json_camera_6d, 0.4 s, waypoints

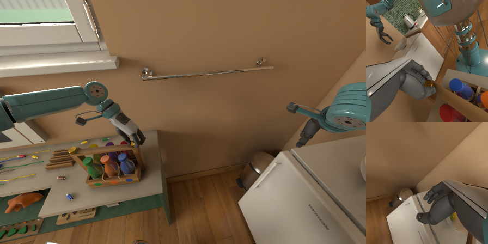R 392 56 452, 0 72 69, 74 -47 49, 40, tips 15 20 124, 21 74 126, 4 74 125. L -199 85 554, 0 73 69, -94 -24 25, 17, tips 16 -32 124, 22 -63 124, 4 -64 125. Base. Camera 643, 0 -72 -69
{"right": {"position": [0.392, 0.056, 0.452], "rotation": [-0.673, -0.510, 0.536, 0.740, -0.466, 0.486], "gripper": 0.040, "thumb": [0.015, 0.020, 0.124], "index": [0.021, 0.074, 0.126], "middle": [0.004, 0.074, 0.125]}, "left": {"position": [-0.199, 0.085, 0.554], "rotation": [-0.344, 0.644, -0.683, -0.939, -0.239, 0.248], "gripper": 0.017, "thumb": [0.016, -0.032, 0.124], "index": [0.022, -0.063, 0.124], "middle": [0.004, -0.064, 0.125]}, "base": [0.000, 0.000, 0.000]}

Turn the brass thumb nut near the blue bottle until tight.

{"right": {"position": [0.392, 0.056, 0.452], "rotation": [-0.673, -0.511, 0.535, 0.739, -0.466, 0.486], "gripper": 0.040, "thumb": [0.015, 0.019, 0.124], "index": [0.021, 0.075, 0.125], "middle": [0.004, 0.075, 0.125]}, "left": {"position": [-0.198, 0.083, 0.555], "rotation": [-0.928, 0.261, -0.268, -0.374, -0.641, 0.670], "gripper": 0.002, "thumb": [0.016, -0.051, 0.117], "index": [0.020, -0.051, 0.121], "middle": [0.005, -0.055, 0.122]}, "base": [0.000, 0.000, 0.000]}
